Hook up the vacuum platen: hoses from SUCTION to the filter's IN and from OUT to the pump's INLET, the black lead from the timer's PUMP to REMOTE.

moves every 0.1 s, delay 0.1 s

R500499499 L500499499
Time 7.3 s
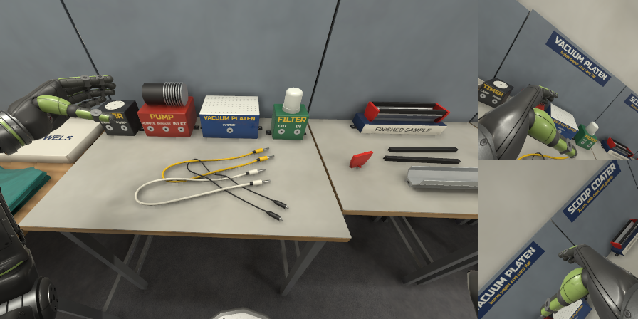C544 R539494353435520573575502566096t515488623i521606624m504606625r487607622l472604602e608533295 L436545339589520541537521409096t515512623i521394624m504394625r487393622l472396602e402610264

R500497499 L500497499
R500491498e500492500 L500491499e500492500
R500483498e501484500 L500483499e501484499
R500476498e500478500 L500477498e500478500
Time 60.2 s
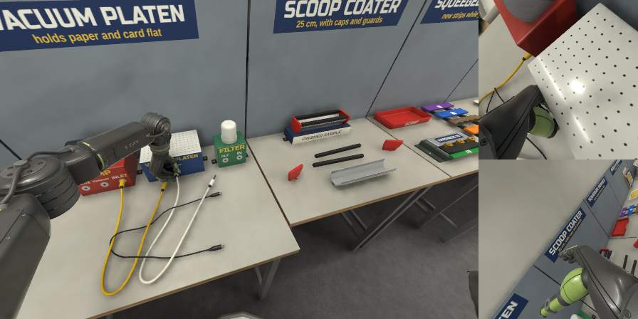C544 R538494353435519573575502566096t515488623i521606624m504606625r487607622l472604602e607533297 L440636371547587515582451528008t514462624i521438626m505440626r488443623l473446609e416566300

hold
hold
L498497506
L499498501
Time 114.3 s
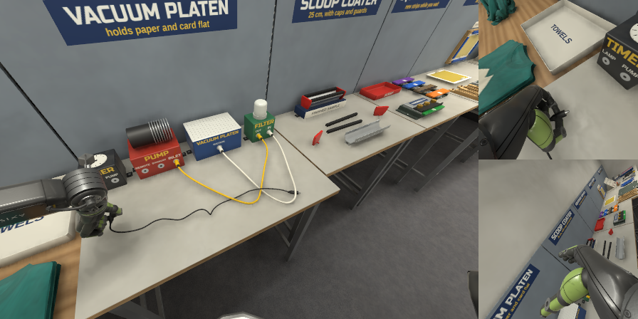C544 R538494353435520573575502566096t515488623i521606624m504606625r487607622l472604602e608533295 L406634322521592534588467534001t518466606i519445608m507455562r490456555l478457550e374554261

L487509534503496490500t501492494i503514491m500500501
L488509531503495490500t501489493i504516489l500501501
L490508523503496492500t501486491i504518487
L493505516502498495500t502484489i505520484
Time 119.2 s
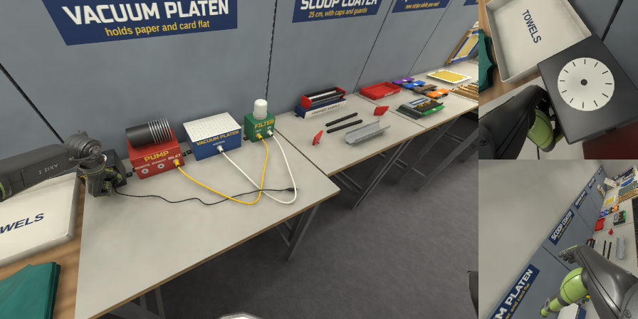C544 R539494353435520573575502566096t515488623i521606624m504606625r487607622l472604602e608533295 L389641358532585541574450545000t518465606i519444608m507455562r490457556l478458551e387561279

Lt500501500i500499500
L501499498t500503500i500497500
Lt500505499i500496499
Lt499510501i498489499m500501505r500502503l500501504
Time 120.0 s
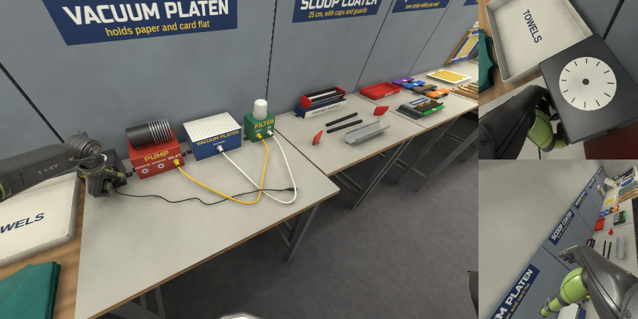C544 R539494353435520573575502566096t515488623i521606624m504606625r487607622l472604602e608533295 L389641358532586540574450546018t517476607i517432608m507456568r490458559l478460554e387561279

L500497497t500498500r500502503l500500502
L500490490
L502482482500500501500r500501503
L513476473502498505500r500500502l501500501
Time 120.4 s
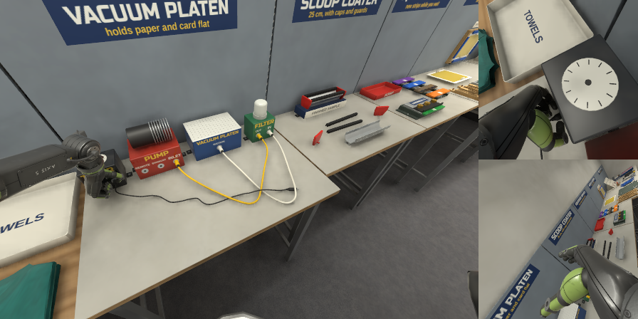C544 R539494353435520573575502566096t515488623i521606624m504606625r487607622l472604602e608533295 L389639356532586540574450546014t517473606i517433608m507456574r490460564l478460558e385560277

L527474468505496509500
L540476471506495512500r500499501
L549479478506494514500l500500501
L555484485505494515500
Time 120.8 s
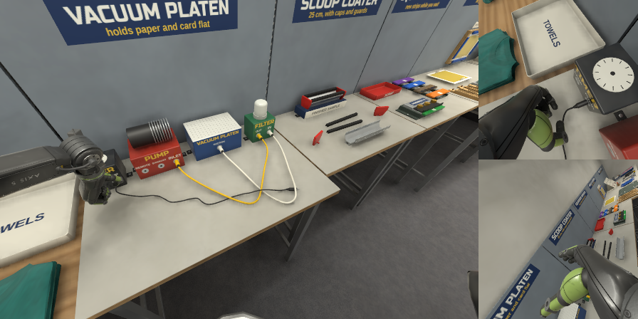C544 R538494353434520573575502566096t515488623i521606624m504606625r487607622l472604602e608533295 L399629345520586547577456546014t517473606i517433608m507456574r490460565l479461559e380553270

L558487490504495514500
L559490494502495512500e539495542
L558492496500496510500
R500498497 L558495497497496508500
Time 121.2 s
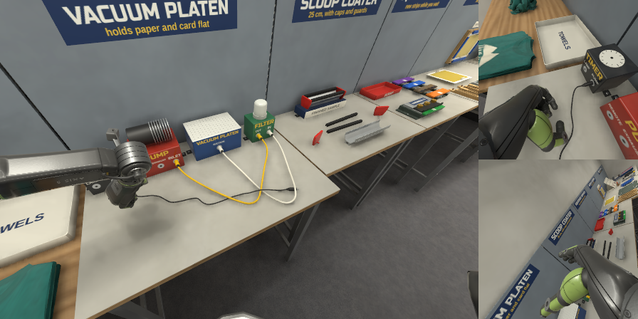C544 R538494353435520573575502566096t515488623i521606624m504606625r487607622l472604602e608533295 L422623341499585553581470550014t517473606i517433608m507456574r490460566l479461560e391550283

L558498499494496506500e557499537
L557502501490497504500e564491533
L556505504487497502500e567493527
L553511505484497500500
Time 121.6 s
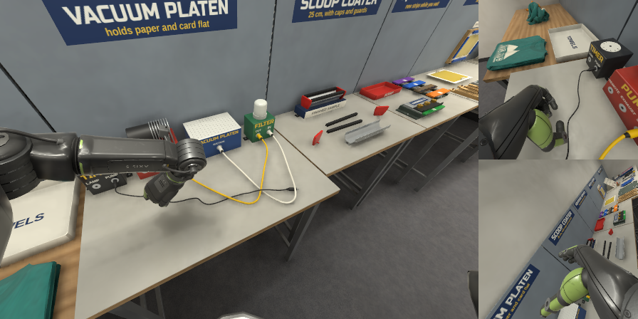C544 R538494353435520573575502566096t515488623i521606624m504606625r487607622l472604602e608533295 L447623340487588545581483557014t517473606i517433608m507456574r490460566l479461560e415549299

L548518505482497499500
L533522504484498498500e544530506
L517522502488499498500e527532501
L504514500493499498500
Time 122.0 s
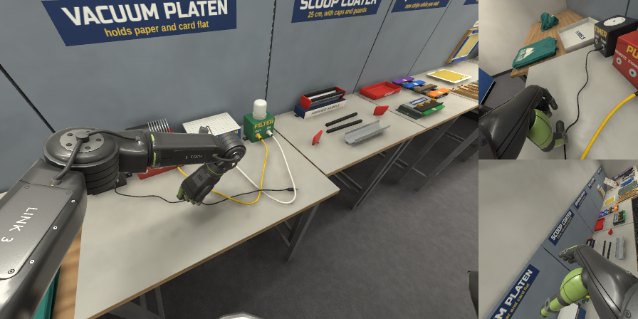C544 R538495353435520573575502566096t515488623i521606624m504606625r487607622l472604602e607533295 L466630342486597521578498563014t517473606i517433608m507456574r490460566l479461560e439557305

L499504499498500499500
hold
hold
L500499500
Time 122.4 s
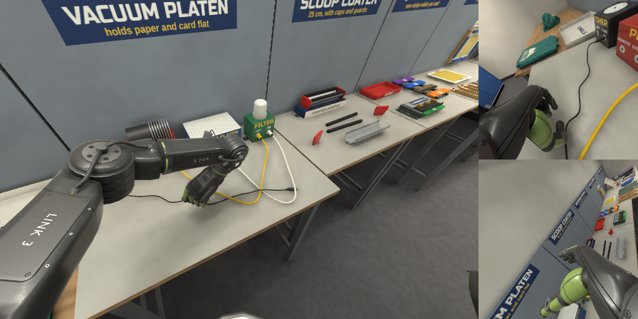C544 R538494352435520573575502566096t515488623i521606624m504606625r487607622l472604602e607533295 L468634342487598515578501563014t517473606i517433608m507456574r490460566l479461560e442562305

hold
L497503501
L494510504501499500500e502513499
L493517507501498500500e503522497
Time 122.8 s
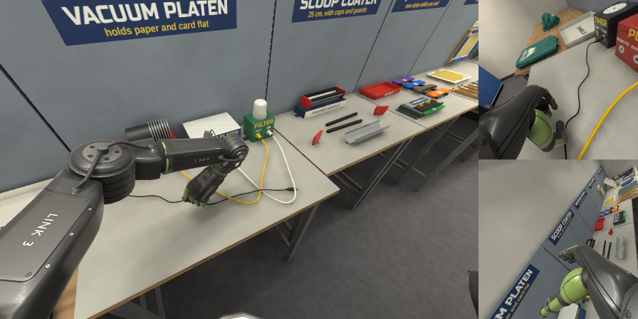C544 R538494353435520573575502566096t515488623i521606624m504606625r487607622l472604602e607533295 L468634342487598515578500563014t517473606i517433608m507456574r490460566l479461560e442562305

L494522507e506525496
L496522504e507523496
L497517502501500500500e504520495
L498513500e504515496
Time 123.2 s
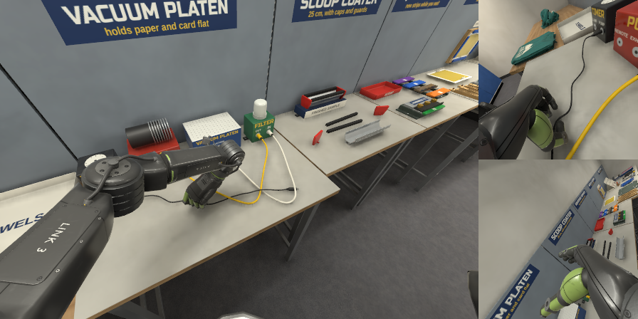C544 R538494353435520573575502566096t515488623i521606624m504606625r487607622l472604602e607533295 L465643346487598516577500564014t517473606i517433608m507456574r490460566l479461560e444571303

L499511499
L500508498
hold
L499499499
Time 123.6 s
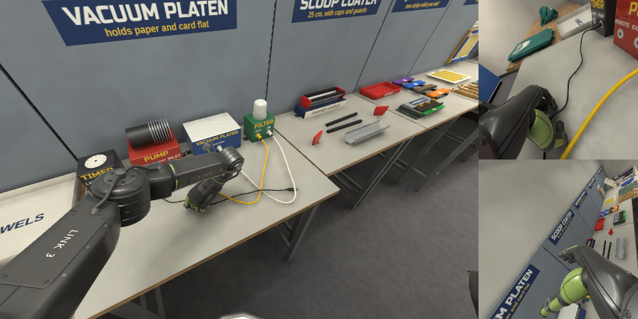C544 R538494352435520573575502566096t515488623i521606624m504606625r487607622l472604602e607533295 L465649346487598516576500564014t517473606i517433608m507456574r490460566l479461560e445576302

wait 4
L499499498
hold
hold
L499499499
hold
Lt501495500i501505500
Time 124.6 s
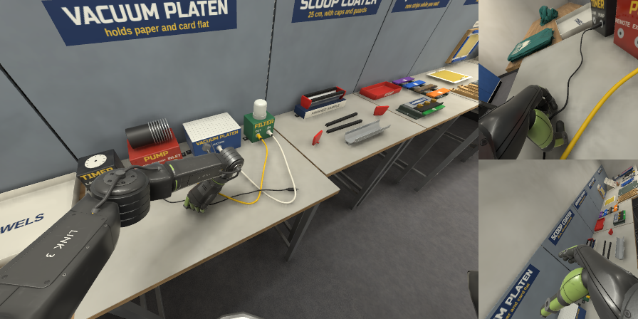C544 R538494353435520573575502566096t515488623i521606624m504606625r487607622l472604602e607533295 L465649346486598516576500564014t517473606i517433608m507456574r490460566l479461560e445576302

hold
Li500505500
Lt500498500i500505500
Li501505500
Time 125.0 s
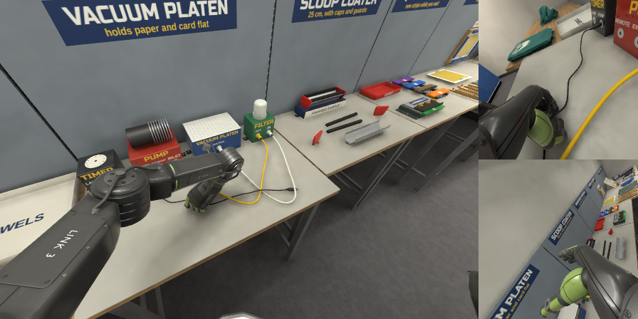C544 R538494353435520573575502566096t515488623i521606624m504606625r487607622l472604602e607533295 L465649346487598516576500564006t518468606i518438608m507456574r490460566l479461560e445576302

Lt500499500i501505500
Lt500498500i501505500
Lt500497500i500505500
Lt500496500i500505500
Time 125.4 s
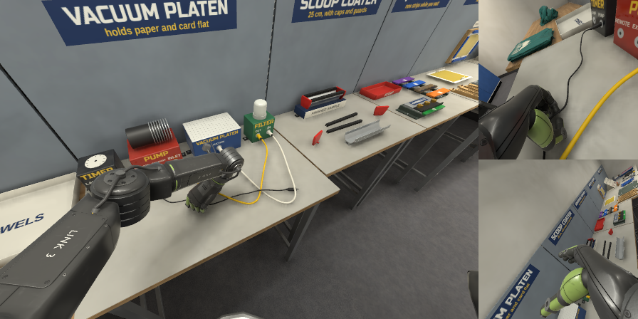C544 R538494353435520573575502566096t515488623i521606624m504606625r487607622l472604602e607533295 L465649346487598516576500564002t518466606i519444608m507456574r490460566l479461560e445576302

Li500505500
Lt500497500
Lt500497500i501505499
Lt500496500
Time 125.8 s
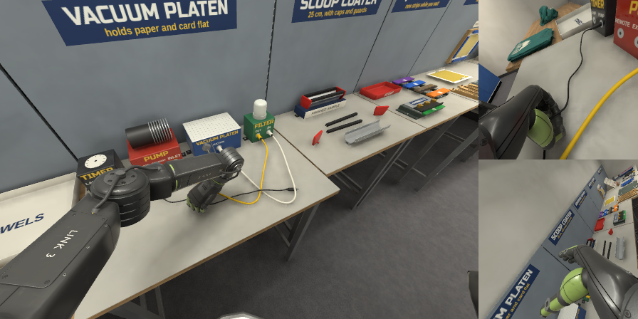C544 R538494353435520573575502566096t515488623i521606624m504606625r487607622l472604602e607533295 L465649346487598516577500564000t518462607i519449608m507456574r490460566l479461560e445576302

Lt500496500
Lt500495500
Lt500495499
Lt500494499i500503498
hold
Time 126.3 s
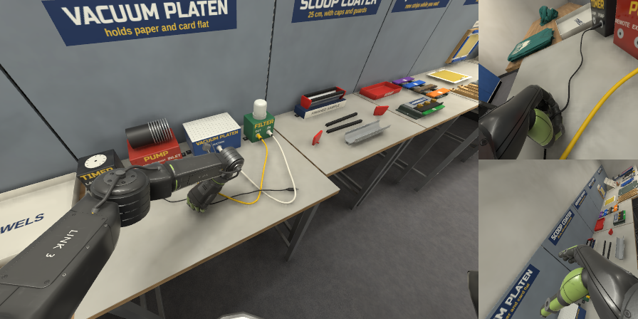C544 R538494353435520573575502566096t515488623i521606624m504606625r487607622l472604602e607533295 L465649346487598517577500564000t517460607i520450609m507456574r490460566l479461560e445576302

hold
L496498491t500494499
L493496482e481495501
L489495474t500496498i500502498e474488502
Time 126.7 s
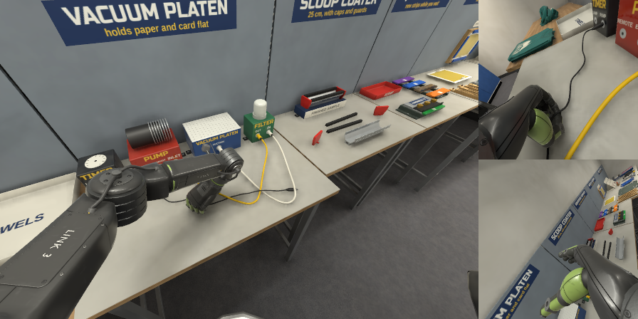C544 R538494353435520573575502566096t515488623i521606624m504606625r487607622l472604602e607533295 L465649345486598516577500564000t517459608i519449609m507456574r490460566l479461560e443576302

L487494468t501494496i501506496r500500499l500500499e471483501
L485494464t502490493i502510493m500500497r500500497l500500497e469487498
L484495464500501500500t503487491i503513491l501500497e472488497
L483496464m500500497r500500497e473485496
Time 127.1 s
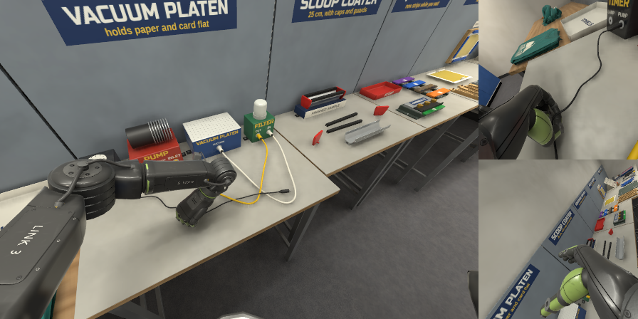C544 R538494352434520573575502566096t515488623i521606624m504606625r487607622l472604602e607533295 L459646330487598517577499564000t517458607i519449609m507456572r490460564l478460558e431570302

L482496465m500500497r500500497l501499498e478482497
L480497465499500500500m500500497l500500498e479482496
L478498466m500500497r500500497l500500498
L477499467499501500500m500500497r500500497l500500498
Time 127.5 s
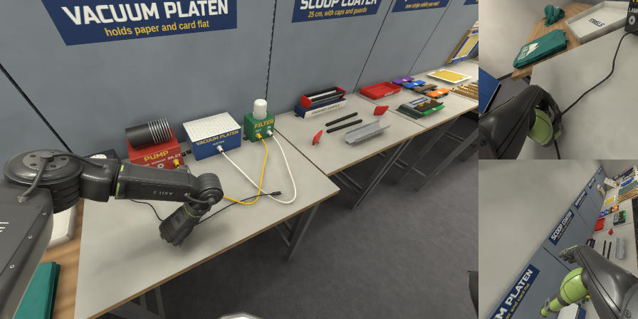C544 R538494353434520573575502566096t515488623i521606624m504606625r487607622l472604602e607533295 L451645315487598517577499563000t517458607i519449608m507456569r490460561l479460555e420563301

L475499468m500500497l500499498
L474499469m500500497r500499498l500499498
L473500471m500500497r499499498l500499498
L472501472500501500500l500499498
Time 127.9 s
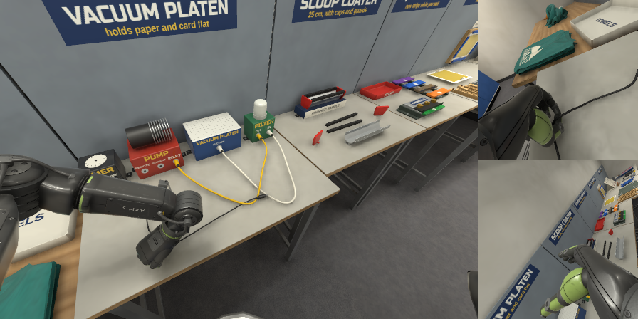C544 R538494353434520573575502567096t515488623i521606624m504606625r487607622l472604602e608533295 L441645302487598516578500563000t517458607i519449608m507456565r491459558l479459553e408561296

L471502473m500499498r499499499
L469502474
L468502476r500498499
L467502478500501500500
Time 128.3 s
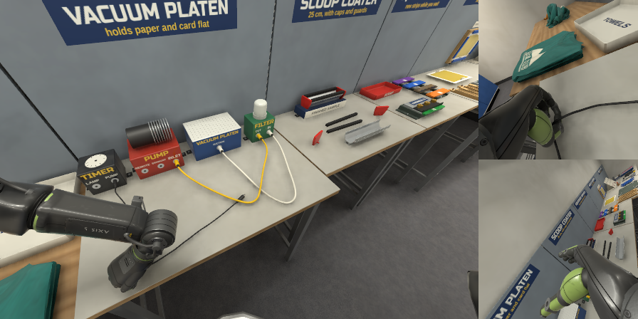C544 R538494353434520573575502566096t515488623i521606624m504606625r487607622l472604602e608533295 L430646291488598517579499562000t517458607i519449608m507455563r490459557l478458551e396561288

L466502479
L466502481
L468502483
L473501487e478502469
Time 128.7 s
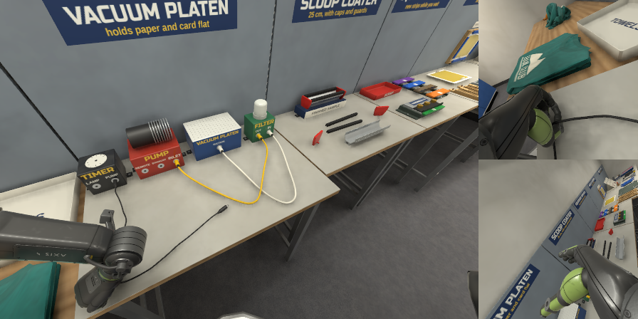C544 R538494353434520573575502567096t515488623i521606624m504606625r487607622l472604602e608533295 L414647282488598517579499561000t517458607i519449608m507455563r490457556l478458551e384559276

L480500491e484507473
L489500494e491505484
L496500497500501501500
L500499500
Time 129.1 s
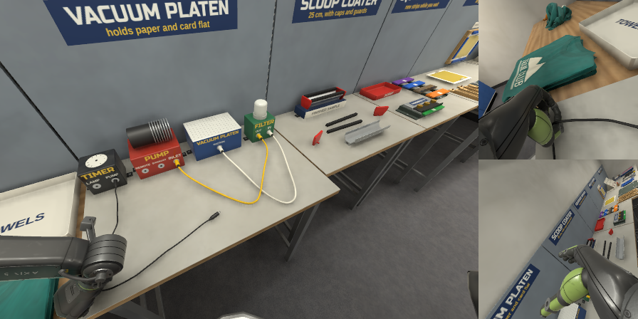C544 R538494353434520573575502566096t515488623i521606624m504606625r487607622l472604602e608533295 L407648279488598517579499561000t517458607i519449608m507455563r490457556l478458551e377560265

hold
hold
hold
hold
L501500499
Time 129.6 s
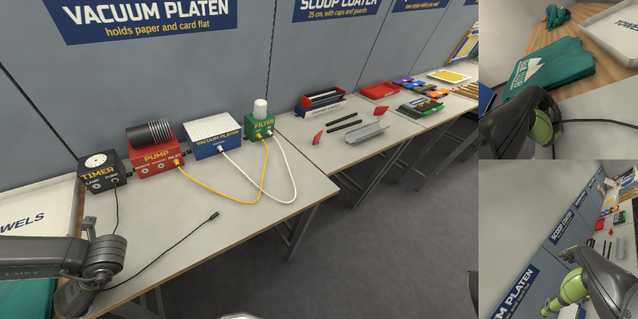C544 R538494353435520573575502566096t515488623i521606624m504606625r487607622l472604602e608533295 L406647279487598517580500561000t517458607i519449608m507455563r490457556l478458551e377560265

hold
hold
hold
hold
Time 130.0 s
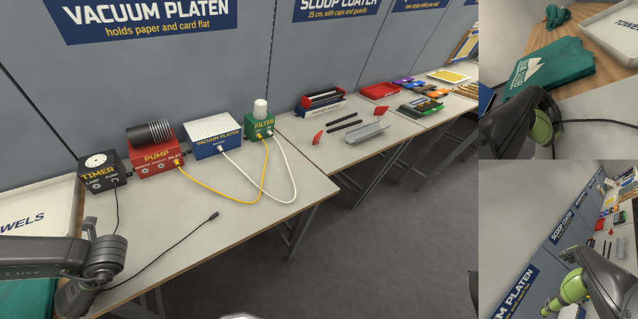C544 R538494353435520573575502566096t515488623i521606624m504606625r487607622l472604602e608533295 L407648279487598517580500561000t517458607i519449608m507455563r490457556l478458551e377560266

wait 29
L501498500t503488492i503511492
L502497500t502497498i501503496m499500502r500501502l500501501
L502497500t500511500i498488499m499501507r500502506l501502505
L502497500t500520500i498478499m500503508r500501506l500501505
L502497500t499520500i497479500m500501508r500501504l500501504
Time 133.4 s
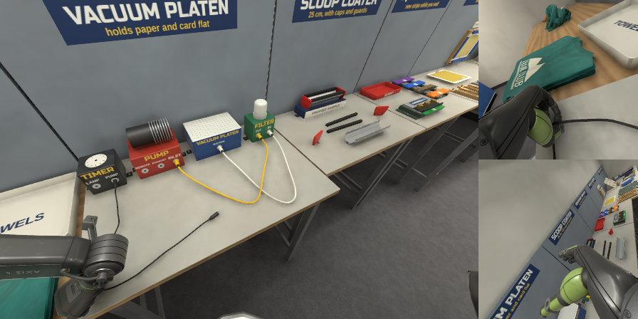C544 R538494353435520573575502566096t515488623i521606624m504606625r487607622l472604602e608533295 L407647279487598517580500561000t517459607i519447607m506455565r490458558l478459553e377560266

L502496500t499514501m500500505r500500502
L501496500t500506499m500499504r500500502l500500502
L501496500r500500502
L502495500r500500502l501500502
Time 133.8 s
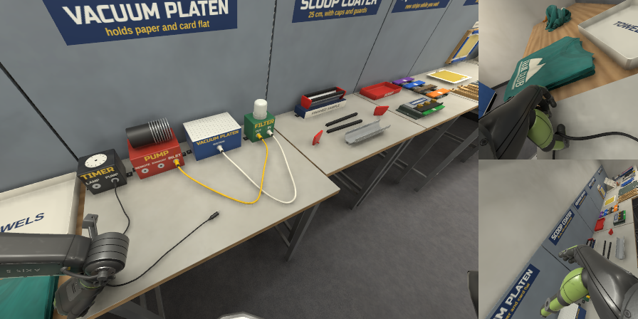C544 R538494353435520573575502566096t515488623i521606624m504606625r487607622l472604602e608533295 L408646279488598517580500560023t516479607i516426607m506456573r490459563l478460557e377560266

L503494500r500500502
L506487503501504500500
L512479508502509500500r500501501l500501501
L523474515503516501500r500501501
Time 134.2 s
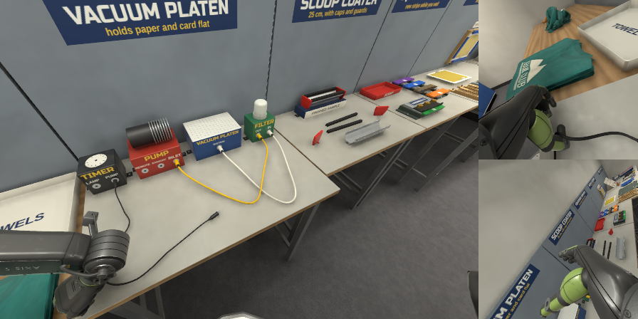C544 R538494353435520573575502566096t515488623i521606624m504606625r487607622l472604602e608533295 L409643280488598517581499559024t517480606i516426607m506456574r490459565l479460559e378558267

L533473522504522502500
L540477527504525503500
L543482530504525503500
L544487530503524503500e539493538
